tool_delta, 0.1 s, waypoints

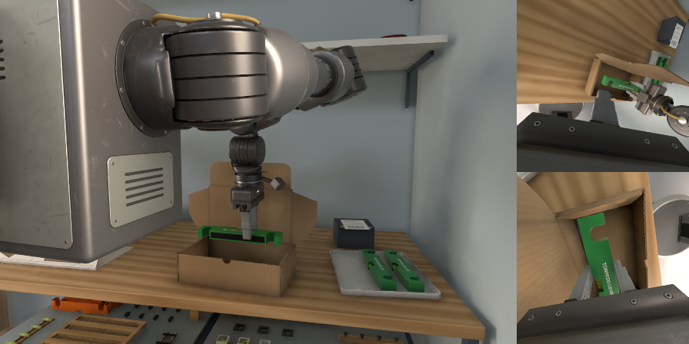R -21 240 834, 3 100 8, -31 9 -95, 37. L -246 85 899, 44 89 6, 89 -42 -19, 0. Base. Camera 365, 0 10 99, 100 0 0

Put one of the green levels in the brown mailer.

R500497515500500500491 L500500500501501500500 B500500499
